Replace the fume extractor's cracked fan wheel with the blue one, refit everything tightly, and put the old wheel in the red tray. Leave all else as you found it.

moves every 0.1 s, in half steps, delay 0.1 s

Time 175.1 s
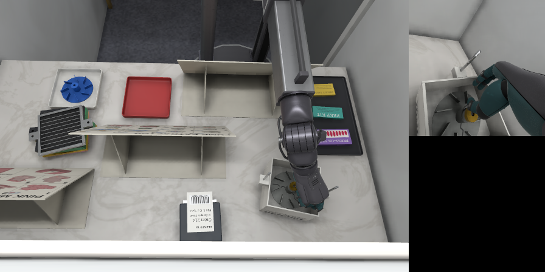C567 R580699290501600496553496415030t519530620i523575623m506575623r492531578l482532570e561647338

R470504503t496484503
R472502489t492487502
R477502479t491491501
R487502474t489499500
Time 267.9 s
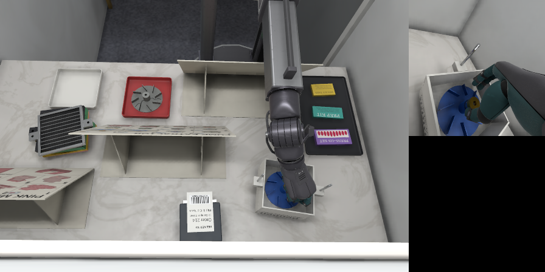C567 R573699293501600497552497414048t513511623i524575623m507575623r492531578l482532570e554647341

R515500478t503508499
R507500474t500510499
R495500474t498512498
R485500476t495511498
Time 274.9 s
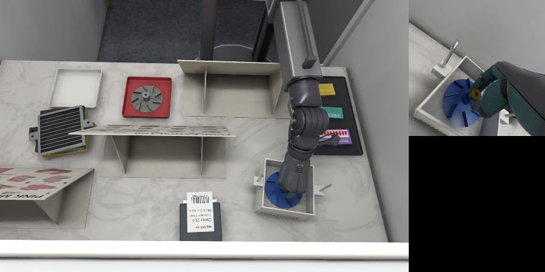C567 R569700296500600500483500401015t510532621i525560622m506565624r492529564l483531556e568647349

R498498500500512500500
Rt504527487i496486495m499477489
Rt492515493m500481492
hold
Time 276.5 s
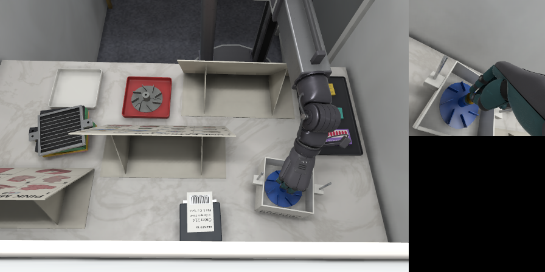C567 R569695296500600500471500404000t516543622i525554621m506551623r491531579l482533570e571643348

Rt499490501i500510502m500512501r500500499
Rt499479501i502517502m501521501l500500501
Rt499478500i500519501m500521500
hold
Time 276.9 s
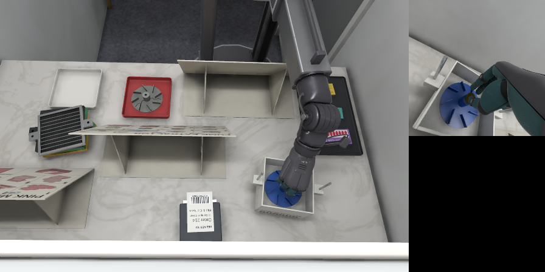C567 R569695296500600500471500404020t515531623i525566623m507566624r491531578l482532570e571643348

Rt500493500i499506500
Rt500497500
hold
hold
hold
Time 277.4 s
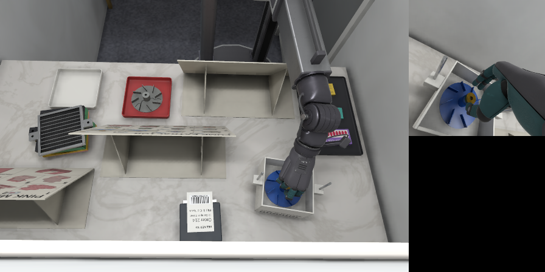C567 R569695296500600500471500404040t515520622i524575623m506576623r491531578l482532570e571643348

hold
R498500500500458500500
R500500500502416500500
R496500500500402500500
R496500498500406498500
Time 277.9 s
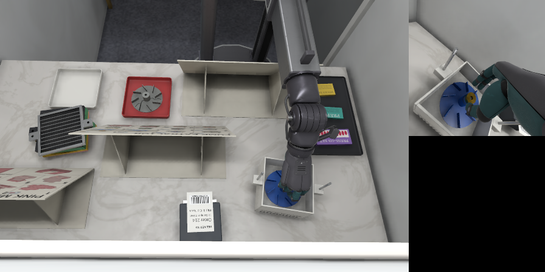C567 R569695296499600501509501400040t515520622i524575623m506576623r491531578l482532570e564643348

R498498498498440498500
hold
R500500500500496498500
hold
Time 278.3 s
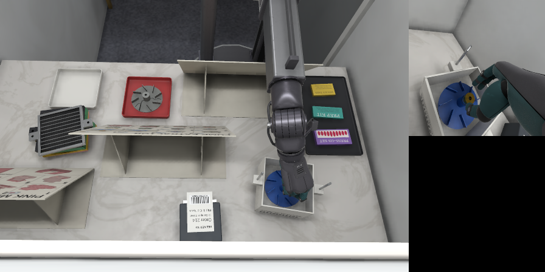C567 R569694296499600500543500410040t515520622i524575623m506576623r491531578l482532570e555643345

R498500498
R498500500
R496510502
R494520504
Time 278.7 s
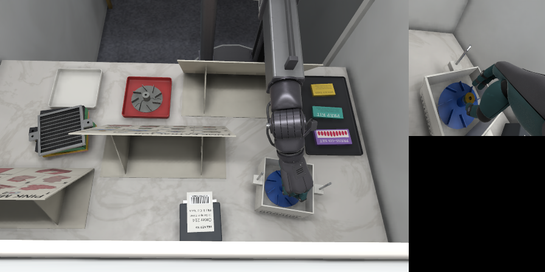C567 R569695296500600500544500410040t515520622i524575623m506576623r491531578l482532570e554643344

R494524504
R498520502
R500510500
hold
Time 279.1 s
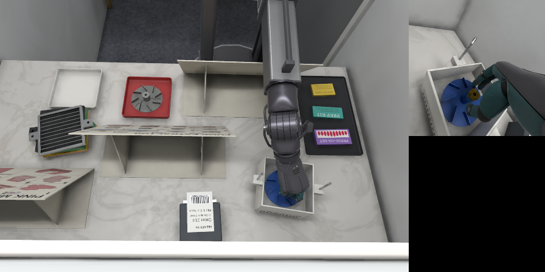C567 R568699297500600500543500410040t515520622i524575623m506576623r491531578l482532570e553647345

R498500498
hold
Rt500502500i500496500m500498500
Rt500505500i500493500m500495500
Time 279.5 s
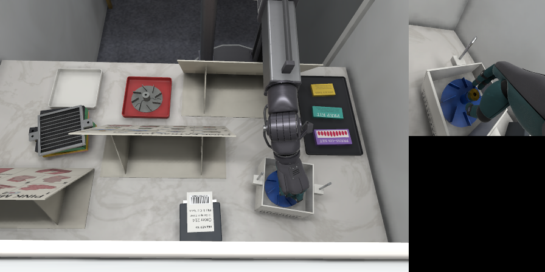C567 R568699296500600500544500410040t515520622i524575623m506576623r491531578l482532570e553647345

Ri500493500
Rt500504500i500493500m500495500
Rt500504500i500493499m500495500
Ri500493499m500495500
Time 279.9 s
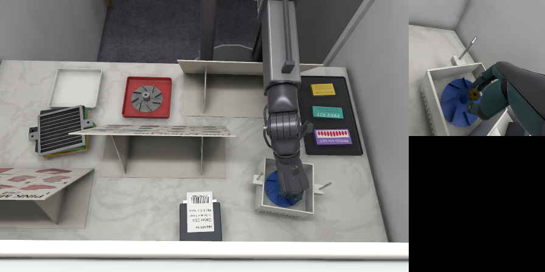C567 R568699297500600500544500410028t515525622i524567623m506570623r491531578l482532570e553647345

Rt500504500i500494499m500495500
Rt500504500i500501500m500495500
Rt500499500m500495500
Rm500495500
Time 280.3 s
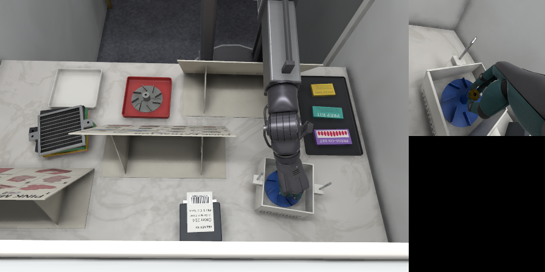C567 R568699297500600500543500410022t515527622i524564623m506564623r491531578l482532570e553647345

Rt500508498i499497500m500497499
Rt502522493i498490498m499491496r501499496l501500498
R498500502502504498500t502523492i498489497m499490495l502499496
R500500500500526498500t502519494i499491498m499491496
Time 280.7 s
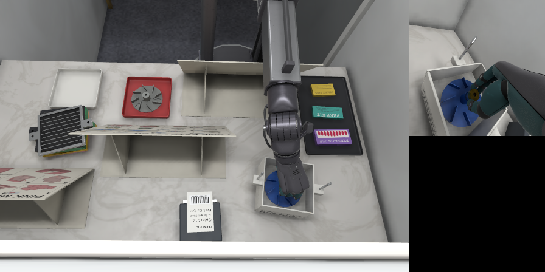C567 R568699297500600500543500410019t515529622i524563623m506563623r491531577l482532569e553647345

R502500500500548500500t502521492i498489497m500488495r500499496l502500496
R502500500500558500500t503525490i498488497m500486494r500499496l501499496
R500500500500556500500t504526489i498488496m499484492r500499496
R500498500500536502500t507529487i498487496m499482491r500499496l501499496
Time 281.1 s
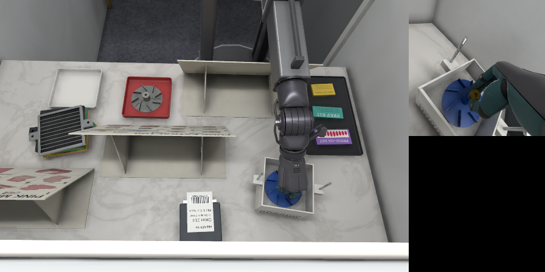C567 R569699297501600500510500401017t512530621i524560622m507564623r492530573l483531563e560647348

Rt509532484i497486495m498479489r500499496l501500496
Rt510533484i497485495r500499496
Rt511533484r500499496l500500498
R498498498500504500500m503483492r500499496l500500498
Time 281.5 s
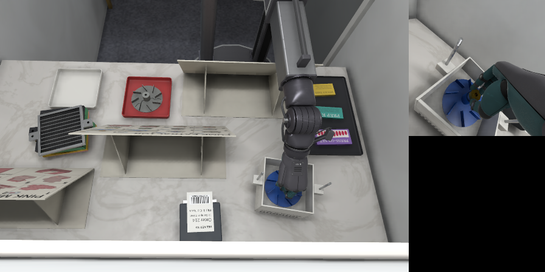C567 R569699297500600500500500400014t511531621i524560622m501561621r492528568l484530559e564647349

R498498498500520500500
R498498498500536500500t511533483i496484494r500500497l500501499
R498498498498528500500
hold
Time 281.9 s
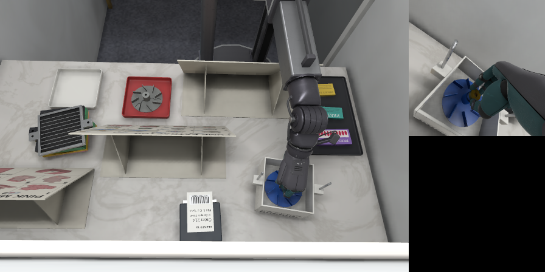C567 R569699297501600500484500401014t510531621i525559622m502562622r492528566l483531557e567647350

hold
R498500500502522500500t514533483m503482491r500501498
R498500500502538500500
R496498498500530500500
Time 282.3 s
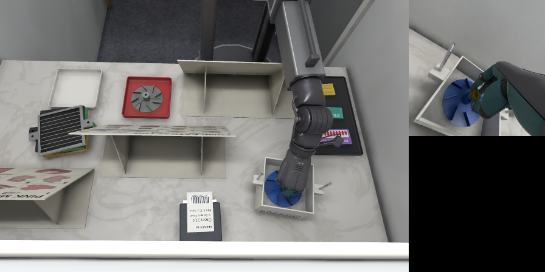C567 R569699297501600500473500404014t509532621i525559622m501563623r492528565l483531557e569647350

Rt516533483i495484494m504479489
hold
hold
Rt519533482
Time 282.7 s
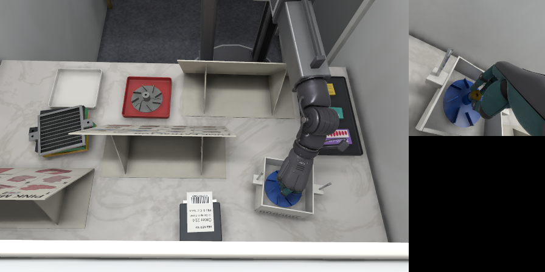C567 R569699297501600500466500406014t507532621i523559622m499563622r493529564l483531557e572647349

hold
Rt516528487i498487495m506480490
R494500502t507511497i499495499m503493498
Rt499500500i500501500m500501500r499500500
Rt500499500r500499500
Rt500499500i499501500r501500500
Rt501499500m499501500r500500499
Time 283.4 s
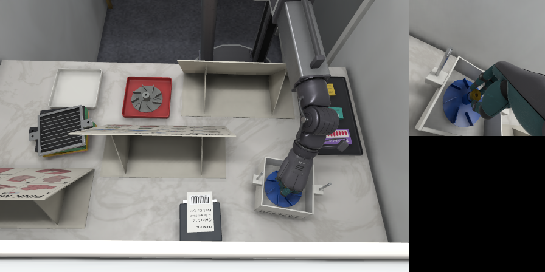C567 R569699297500600500465500406018t506530621i524562623m499564623r492528565l483531557e572647349

Rt502497500i499502500m501504500r500501502l500500502
R498498500t504493500i499507500m502508500r499500503l499501504
R498494500t506491501i499513500m503511501r499502506l499500508
R500484500t505492501i500513500m504509501r499501506l500500509
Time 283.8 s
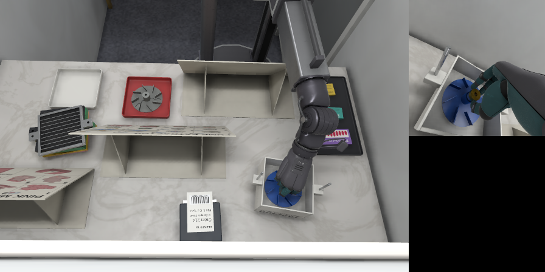C567 R569699297500600500465500406024t508527621i524565623m500567623r493529566l483531558e572647349

R500472500t504496501i500507500m503505500l500500506
R500468500i500501500m504501499r500501503l500501504
R498470500t502500500i500498500r500501503
R498482498m502499500r500501503l500501502
